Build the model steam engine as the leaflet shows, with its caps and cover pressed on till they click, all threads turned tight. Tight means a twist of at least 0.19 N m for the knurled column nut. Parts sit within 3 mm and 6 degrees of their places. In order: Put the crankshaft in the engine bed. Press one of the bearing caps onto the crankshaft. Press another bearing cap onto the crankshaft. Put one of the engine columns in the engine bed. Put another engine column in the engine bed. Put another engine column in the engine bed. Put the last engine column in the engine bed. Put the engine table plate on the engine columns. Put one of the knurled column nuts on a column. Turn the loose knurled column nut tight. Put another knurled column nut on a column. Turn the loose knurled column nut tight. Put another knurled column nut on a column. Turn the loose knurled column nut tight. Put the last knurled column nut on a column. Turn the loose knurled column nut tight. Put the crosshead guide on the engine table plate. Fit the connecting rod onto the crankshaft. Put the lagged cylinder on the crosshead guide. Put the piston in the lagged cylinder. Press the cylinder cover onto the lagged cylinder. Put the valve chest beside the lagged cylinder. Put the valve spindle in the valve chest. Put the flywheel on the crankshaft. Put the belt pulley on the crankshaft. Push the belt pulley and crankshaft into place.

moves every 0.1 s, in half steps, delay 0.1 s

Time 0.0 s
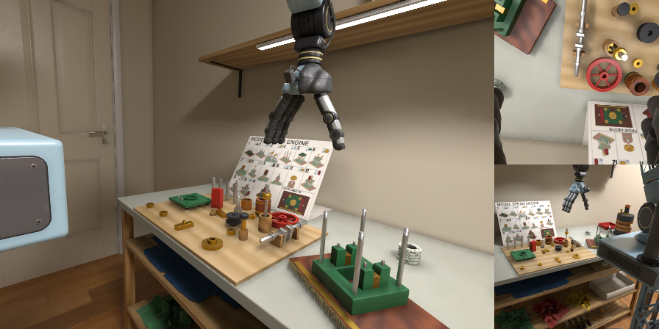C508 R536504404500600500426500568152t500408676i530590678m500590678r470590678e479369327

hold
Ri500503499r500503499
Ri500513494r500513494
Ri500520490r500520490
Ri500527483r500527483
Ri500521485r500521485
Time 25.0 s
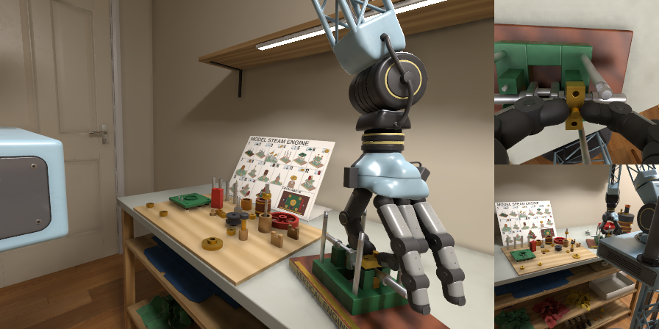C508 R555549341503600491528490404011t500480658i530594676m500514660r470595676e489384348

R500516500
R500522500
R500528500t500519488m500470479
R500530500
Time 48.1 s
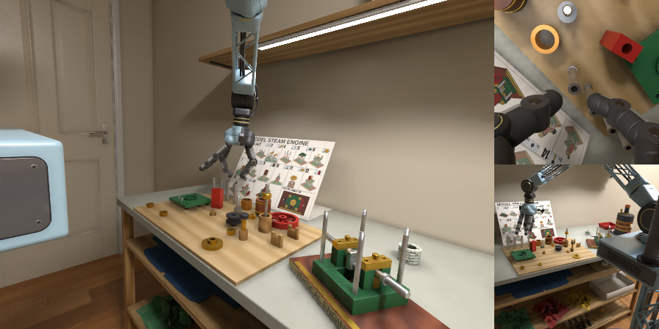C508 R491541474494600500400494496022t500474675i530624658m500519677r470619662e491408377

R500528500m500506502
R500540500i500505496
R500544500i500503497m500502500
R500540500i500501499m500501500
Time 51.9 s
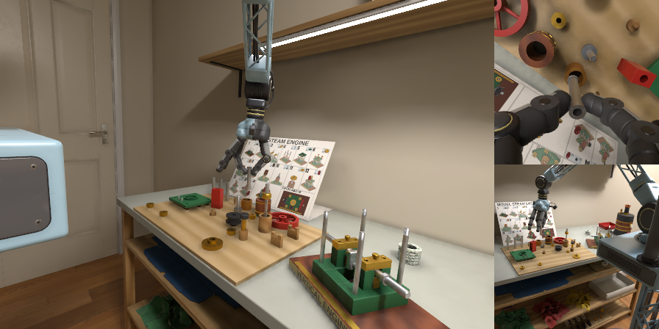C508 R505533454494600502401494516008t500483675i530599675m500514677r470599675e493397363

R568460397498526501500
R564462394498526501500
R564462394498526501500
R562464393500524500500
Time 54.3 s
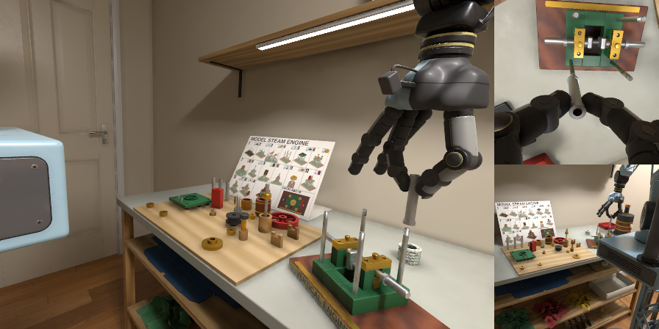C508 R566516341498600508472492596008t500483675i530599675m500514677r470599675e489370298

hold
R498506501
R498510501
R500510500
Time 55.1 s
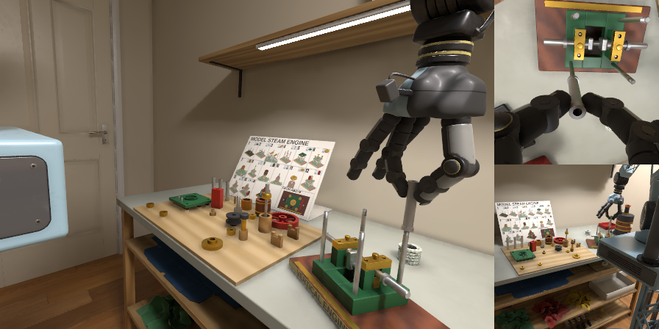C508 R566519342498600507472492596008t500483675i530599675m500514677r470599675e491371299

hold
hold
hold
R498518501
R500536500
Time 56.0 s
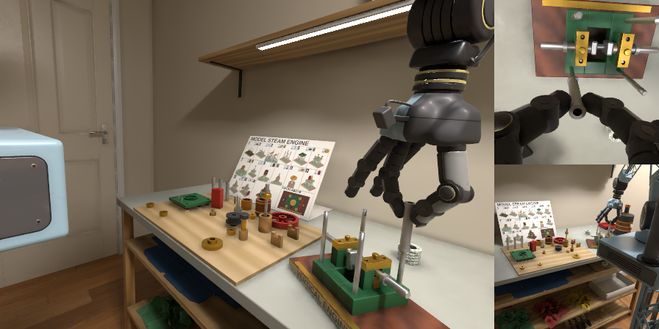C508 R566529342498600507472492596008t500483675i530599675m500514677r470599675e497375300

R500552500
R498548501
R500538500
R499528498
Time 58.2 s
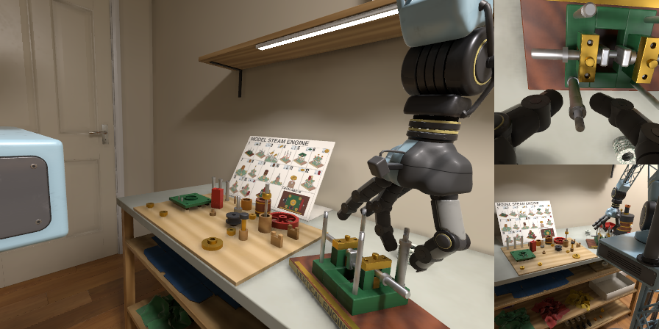C508 R566544342498600508472492596029t500473676i530618662m500525678r470621661e506382301

hold
Rr500504496
Rr500503497
R500496500
R500476500
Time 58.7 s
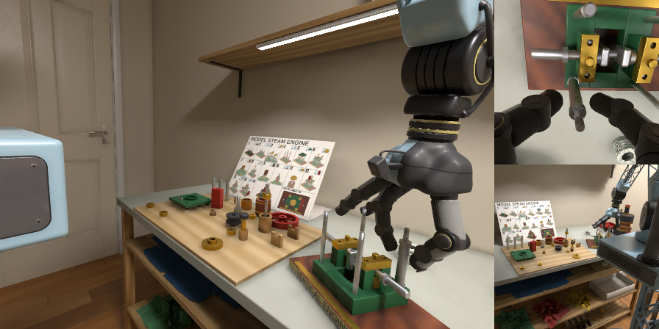C508 R566544342498600508472492596029t500473676i530624657m500525678r470621660e506382301

R500454500r500503497
R498438501
R498434501
R496444506498498501500r500503497
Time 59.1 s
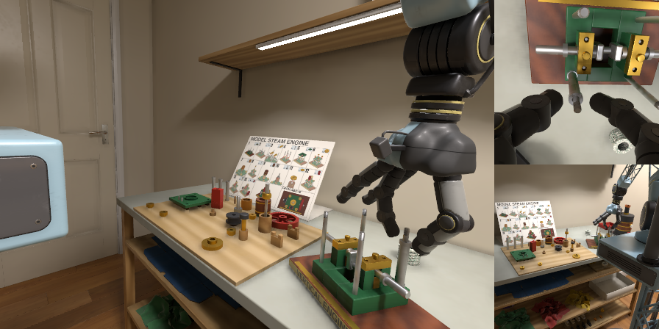C508 R566535342499600508472492596029t500473676i530624657m500525678r470619662e501378300

R489456517498494501500
R477464542500484500500r500503497
R462466567500476500500r500503497
R447472591498468501500r500503497
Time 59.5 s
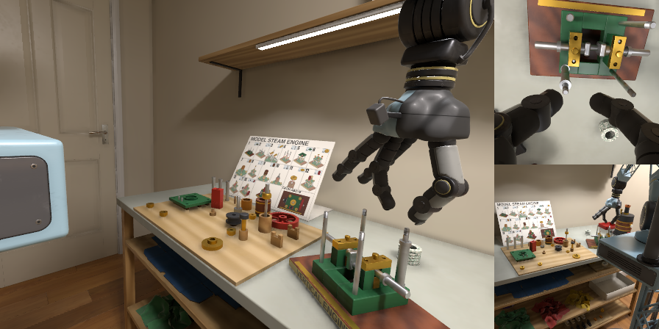C508 R563525346498600508467492594029t500473676i530624657m500525678r470618663e494373300

R441480608498464501500
R436486614500464500500r500505496
R436490614501466502500r500506495
R436494614501466502500r500505496
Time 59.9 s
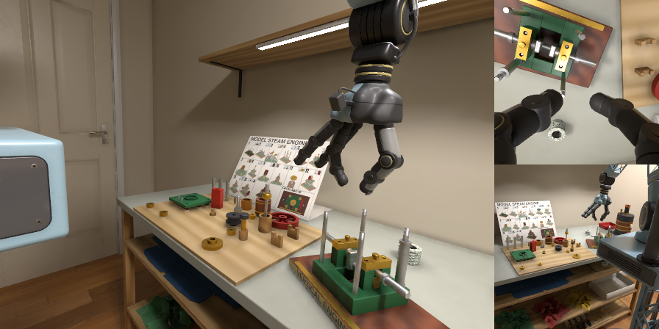C508 R551520367497600506444493583029t500473676i530624657m500525678r470616664e490371308

R437496616500466500500r500505496
R436498614500466500500r500505496
R436500614500466500500r500505496
R436504614501466502500
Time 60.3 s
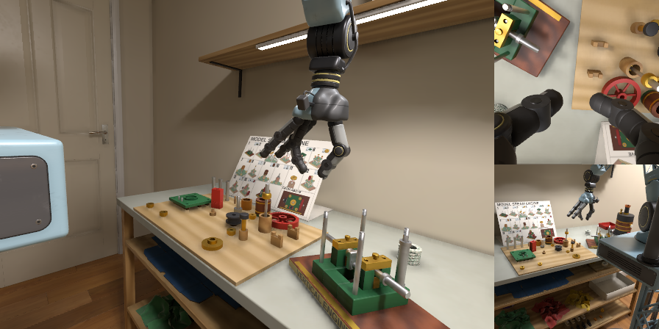C508 R537519392495600504425493566029t500473676i530624657m500525678r470622660e490373319

R435502615503468501500
R434504613502470499500
R434506613502470499500r500502498
R434508613500470500500
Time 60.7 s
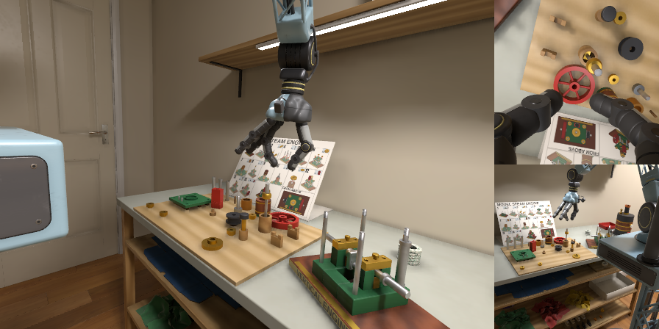C508 R524520416494600503412493546029t500473676i530624657m500525678r470623659e491377332

R434508613500472500500
R433510611502472499500r500503497
R431514611502474499500
R433516609502474499500
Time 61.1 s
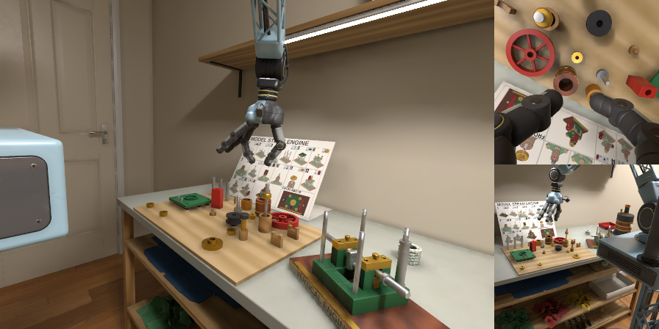C508 R509522440493600501404493526029t500473676i530624657m500525678r470623659e492385348

R431516610502476499500
R431520610502476499500
R432524607502478499500
R441532595502482499500
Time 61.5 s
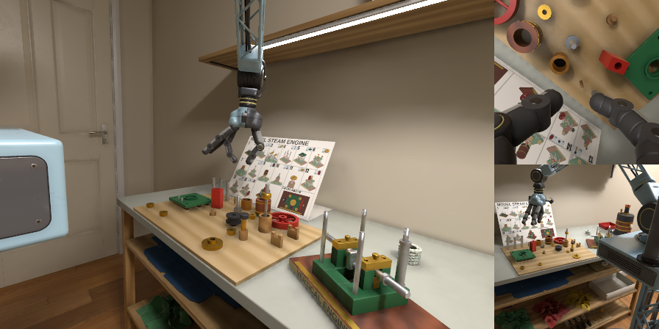C508 R494525464493600500401493508029t500473676i530624657m500525678r470623659e489396365

R452536579502486499500
R467536552502490499500
R484536527
R494540508
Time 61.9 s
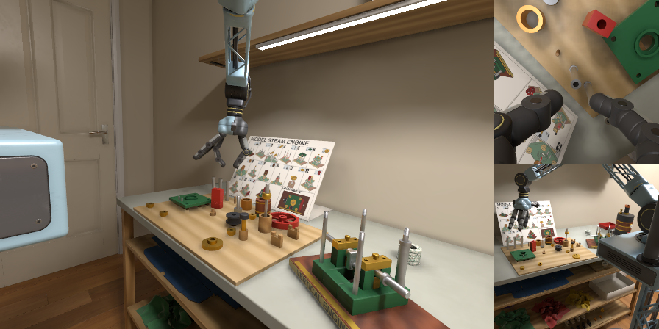C508 R484533481494600499400494496029t500473676i530624657m500525678r470622659e486408380

R498542501
R500528500
hold
hold
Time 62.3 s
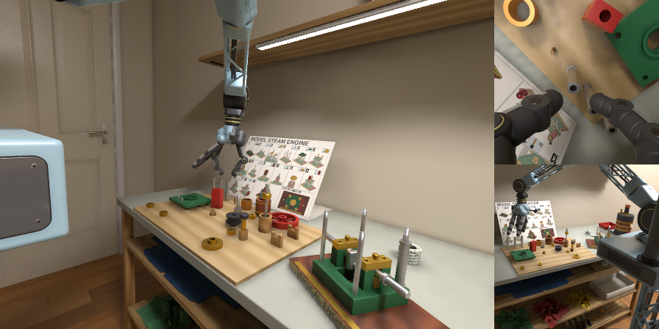C508 R483541482494600500400494496029t500473676i530624657m500525678r470622659e486412383

hold
hold
R500514500
R502530499
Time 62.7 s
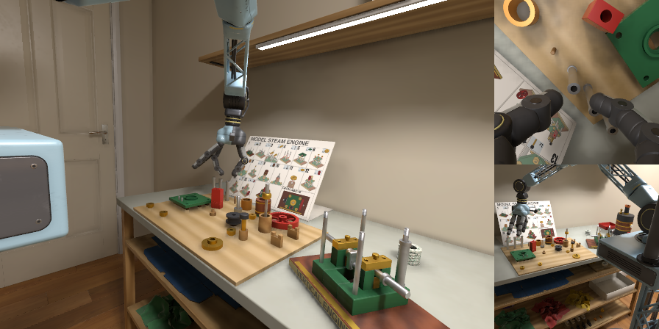C508 R483541482494600500400494496029t500473676i530624657m500525678r470622659e486412383

R502542499
R500544500
R499538498
R500530500
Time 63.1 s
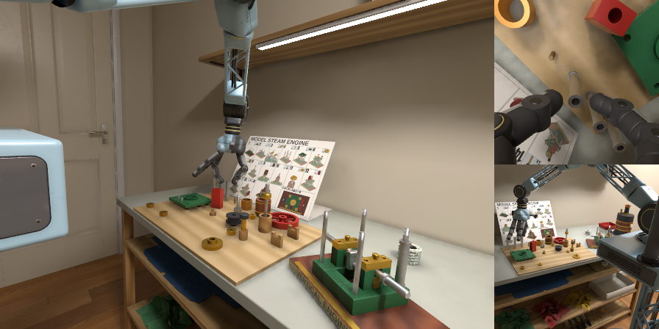C508 R483550482494600500400494496029t500473676i530624657m500525678r470622659e487416385

R502514499
hold
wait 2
R499502498t500504500m500497500r500502498
R499504498t500505500m500495500
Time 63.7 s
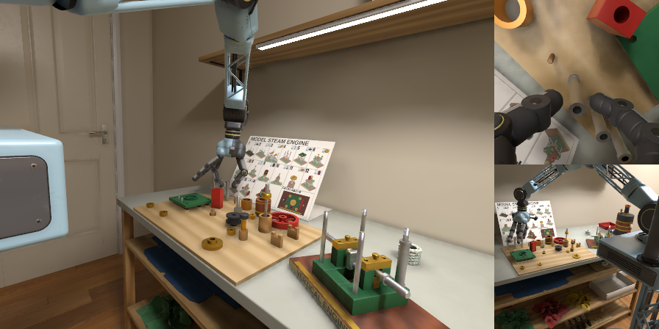C508 R483552482494600500400494496029t500473676i530624657m500525678r470622659e487418386

Rt500505500
Rt500505500m500495500
Rt500505500m500495500
Rt500505500m500495500
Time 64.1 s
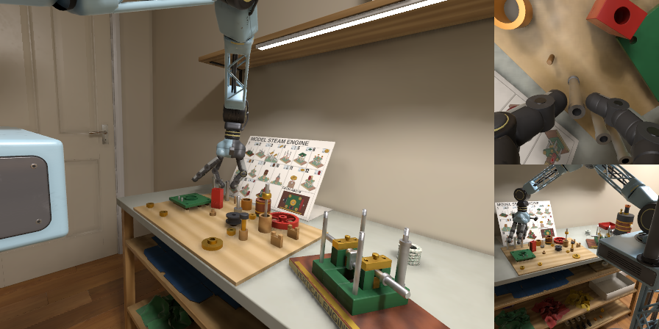C508 R483553482494600500400494496018t500478676i530624657m500520678r470621660e487418386

Rt500505500m500495500
Rt500506498i500499501m500491497
Rt500517492i500494505m500473486r500499500
Rt500528485i500493506m500458474r500496503
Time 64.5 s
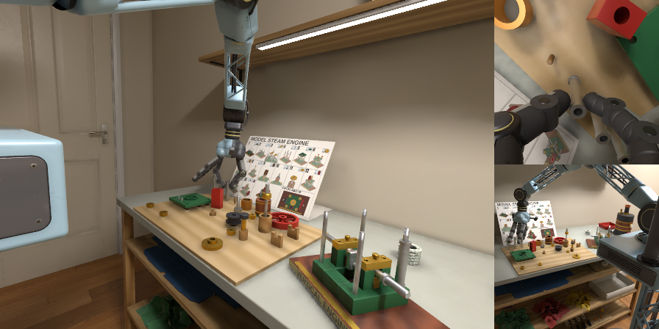C508 R483553482494600500400494496012t500481676i530624657m500517679r470621660e487418386

R500496500t500530483i500492506m500456471r500493505
R500488500t500530484i500492506m500455472r500494504
R500472500i500492506r500497502
R499456498i500492505r500499500
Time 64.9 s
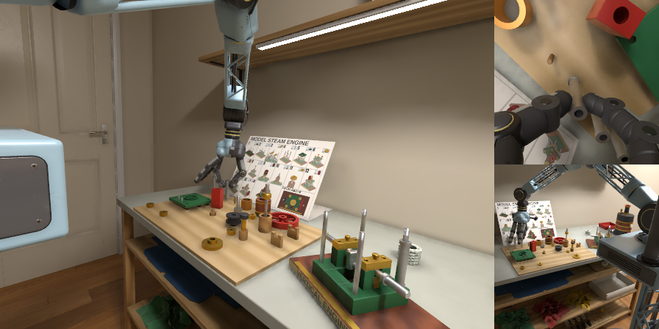C508 R483552482494600500400494496008t500484675i530615664m500515677r470609669e487418386

R499448498i500492505
R500452500i500492505
R500472500i500492505
Ri500492504r500505497
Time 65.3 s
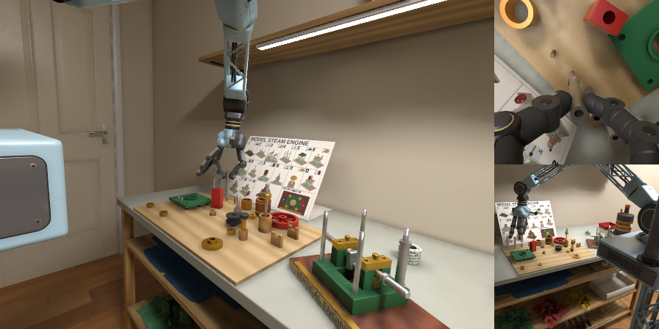C508 R483543482494600500400494496008t500484675i530605671m500515677r470603674e486413383

hold
Ri500495502
R501498497
R508488480500504500500
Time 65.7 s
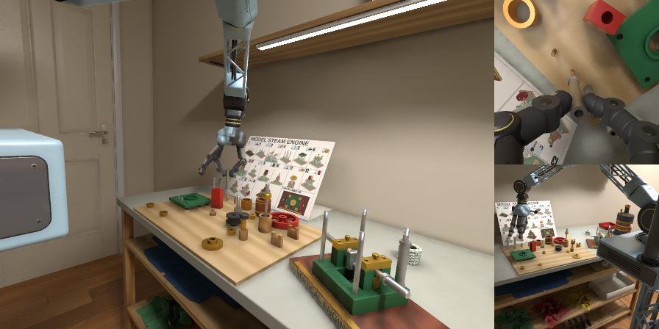C508 R483542482494600500400494496008t500484675i530597675m500515677r470607671e486412383

R516478456500506500500
R528464424500510500500
R536452404500514500500
R542446392500516500500
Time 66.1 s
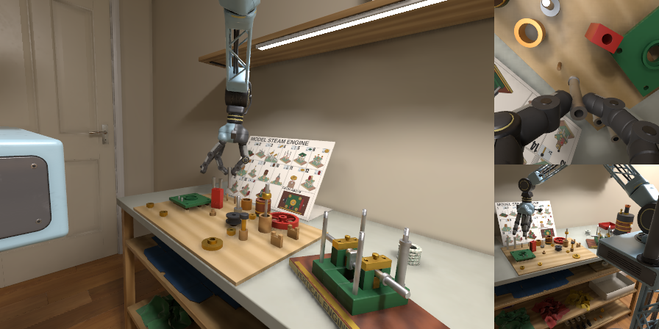C508 R486537473494600500400494500008t500484675i530596676m500515677r470607671e488405376

R544446385499516503500
R545446382499516503500
R545446382498516501500
R543448381498514501500
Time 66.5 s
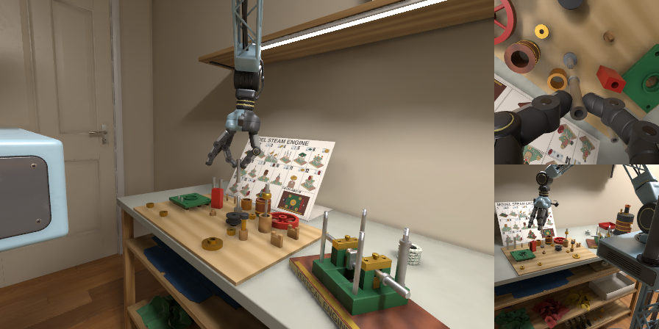C508 R496526449494600502401494512008t500484675i530596676m500515677r470607671e488388356

R543450383498514501500
R544454380499512503500
R544456378499512503500
R546462378498510501500
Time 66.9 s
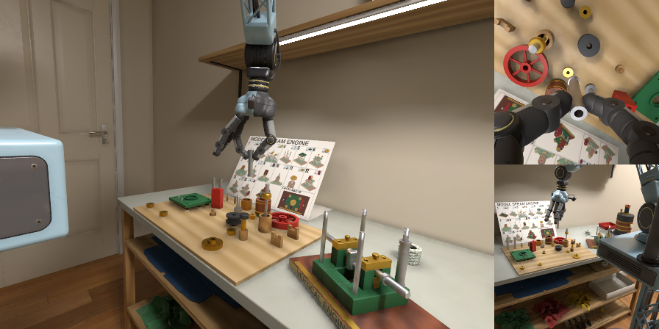C508 R505515424494600503403493522008t500484675i530596676m500515677r470607671e484374335

R548466379498510501500
R550472378498510501500
R554476377498508501500
R554480377498508501500
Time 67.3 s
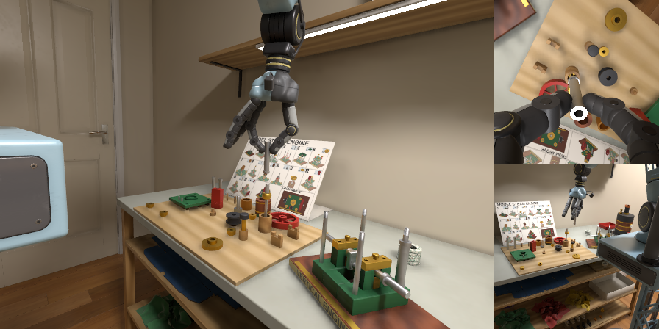C508 R515508398494600504405493530008t500484675i530596676m500515677r470607671e477365317

R556484378498508501500
R556488378498510501500
R559492379498510501500e488492447
R559498379498510501500
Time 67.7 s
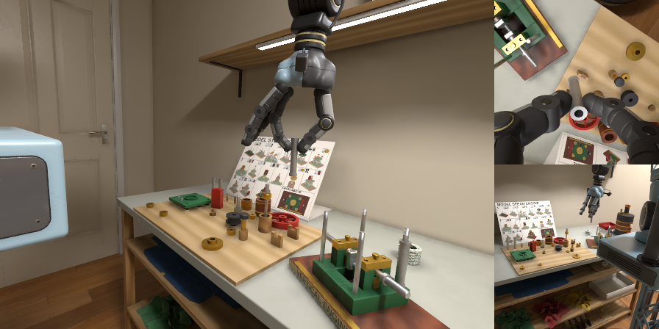C508 R527505372494600504407493536008t500484675i530596676m500515677r470607671e471361304

R562504380500512500500
R558512388500512500500
R551520399500512500500
R538528427500510500500
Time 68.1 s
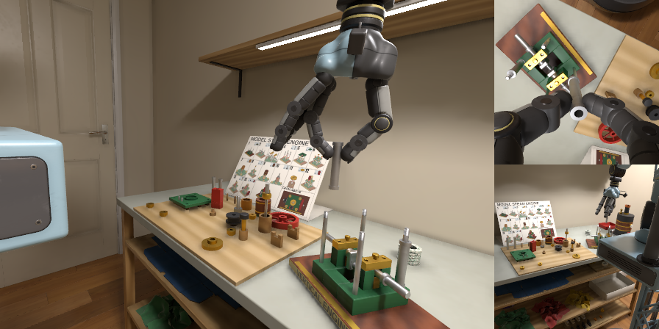C508 R539505346494600505410492543008t500484675i530596676m500515677r470607671e471361294

R523534456498508501500
R509538482
R502538495
R500524500
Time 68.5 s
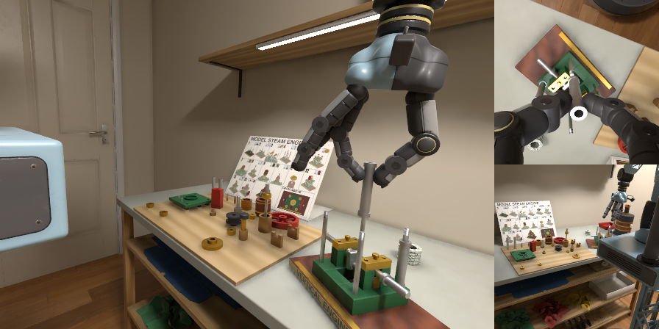C508 R545513335493600505413491548008t500484675i530596676m500515677r470607671e477363290

R498508501
hold
R500500500
hold
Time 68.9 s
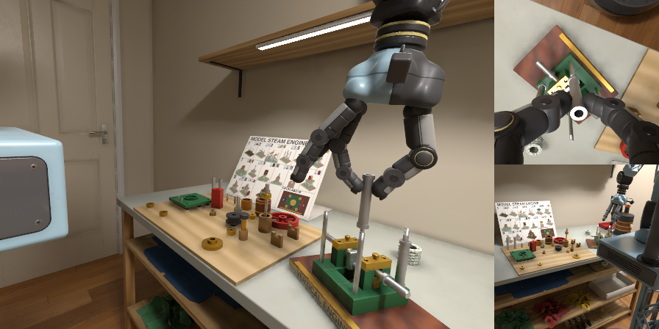C508 R545516335493600505413492548008t500484675i530596676m500515677r470607671e479364290

R500506500
R500512500
R500512500
R500508500
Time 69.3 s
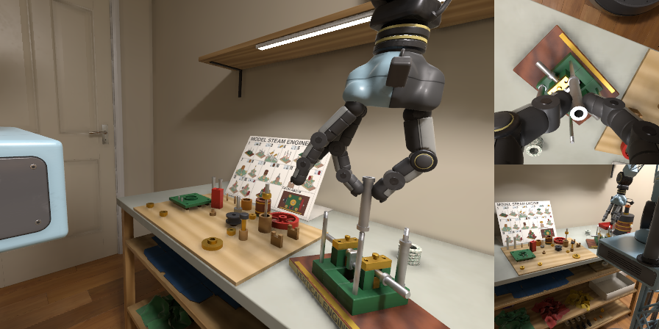C508 R545517335493600505413492548008t500484675i530596676m500515677r470607671e480365290

R500504500
R500506500
hold
hold
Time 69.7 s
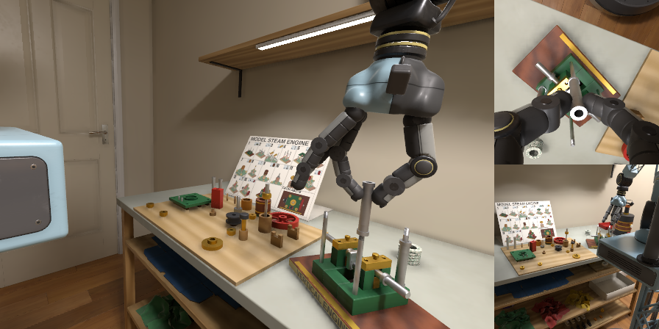C508 R545519335493600505413492548008t500484675i530596676m500515677r470607671e482366290

hold
R500518500
R500538500
R501550502
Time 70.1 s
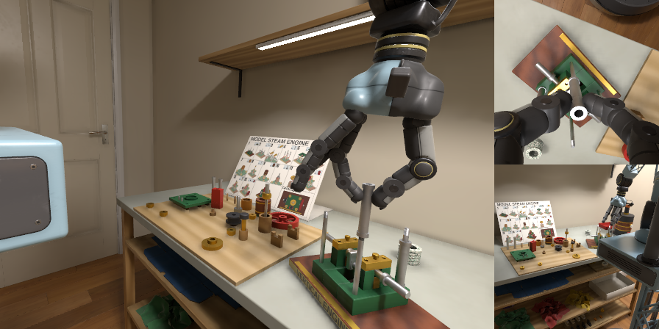C508 R545520335493600505413492548008t500484675i530596676m500515677r470607671e483366290

R500552500
R500554500
R500554500
R500552500497500499500
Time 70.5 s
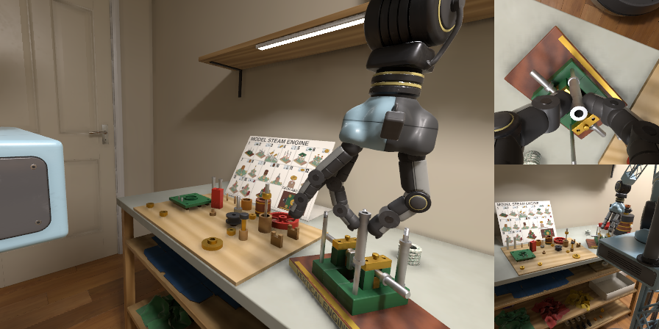C508 R545532335493600505413492548008t500484675i530596676m500515677r470607671e491371291

R500548500
R500538500
R500528500t500528485i500499501m500455471
R500512500
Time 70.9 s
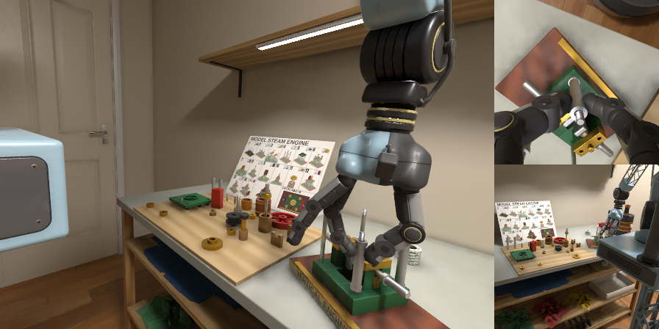C508 R545542335493600504413492548008t500484675i530596676m500515677r470607671e499376294

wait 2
R500502500t500522490m500464480
Rt500508497m500487495
Rt500499500m500499500
Rm500501500
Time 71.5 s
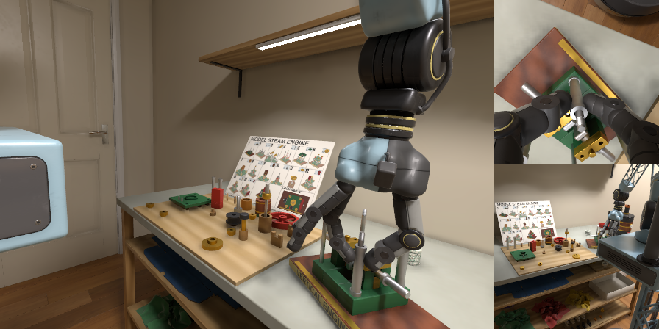C508 R545543335494600504413493548011t500483675i530595677m500517678r470607671e500377294

Rt500499500
hold
Rt500497500m500501500
Rt500493500i500510495m500506500r500506496
Rt500491500i500517491m500508500r500507495
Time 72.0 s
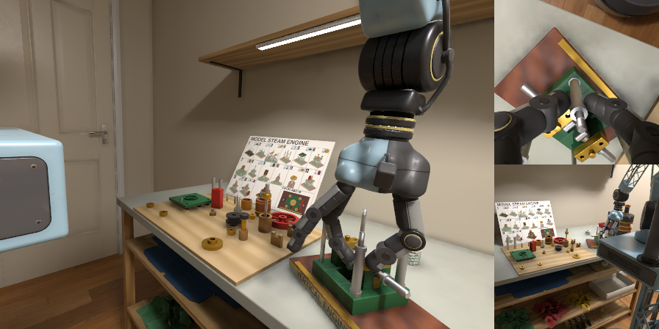C508 R545544335494600504413493548014t500481675i530595677m500518678r470607671e500377294

Rt500494500i500517490m500505500
Ri500514490r500511492
Ri500511492
Ri500511491r500509492
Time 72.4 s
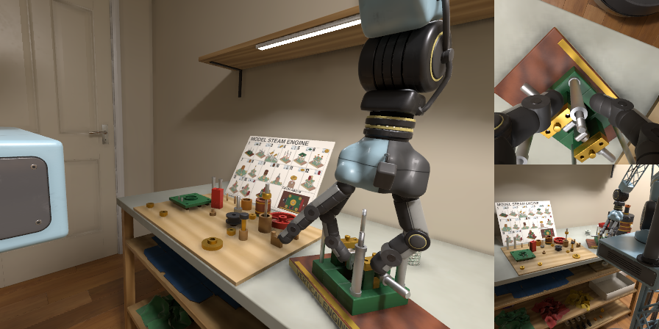C508 R545544335494600504413493548028t500474675i530613666m500525678r470615666e500377294

Rr500506495
Rt500500501
Ri500502498
hold
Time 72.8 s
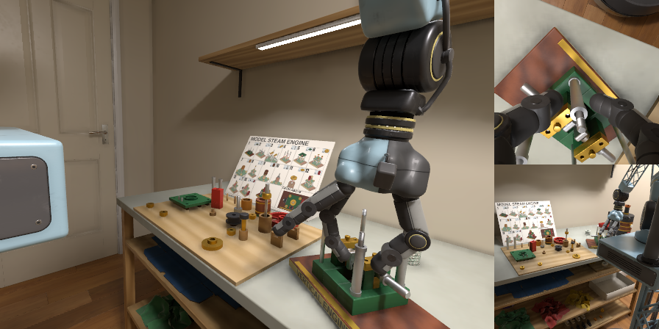C508 R545544335494600504413493548028t500473676i530624658m500525678r470625657e500377294

R500496500
R500476500
R500452500
R497436499r500500499
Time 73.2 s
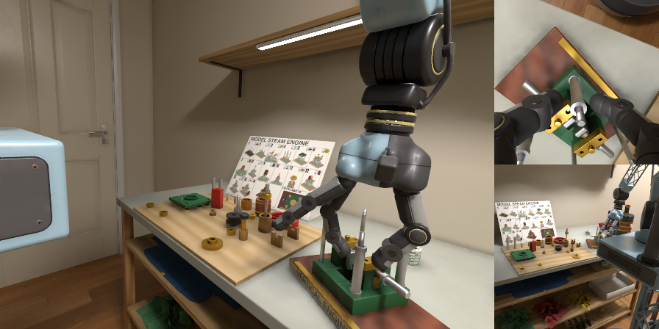C508 R545541335494600504413493548028t500473676i530624657m500525678r470624657e498376294

R498434501
R496442508501506502500r500501498
R491454522501512502500r500503497
R479462550500514500500r500503497
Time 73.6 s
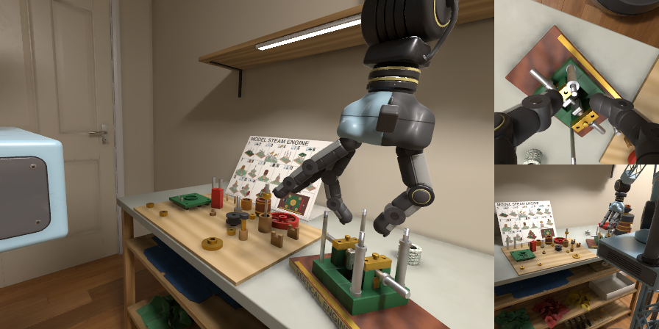C508 R544527336493600504414492551028t500473676i530624657m500525678r470620661e489369292

R469466579500514500500
R457476605500512500500r500503497
R451486619r500503497
R449494624r500503497
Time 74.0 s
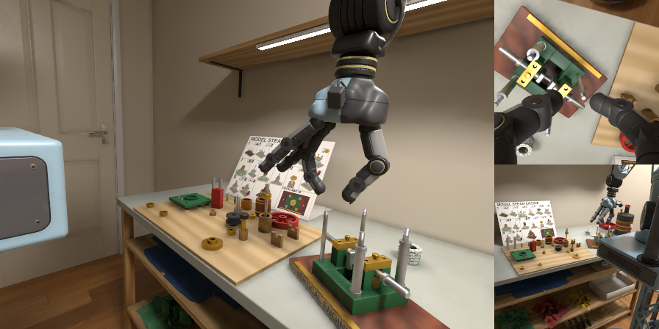C508 R537521354494600505419493559028t500473676i530624657m500525678r470618663e482366299

R449496624500498500500r500503497
R449500624500494500500r500504497
R447502625500492500500
R447502625500490500500
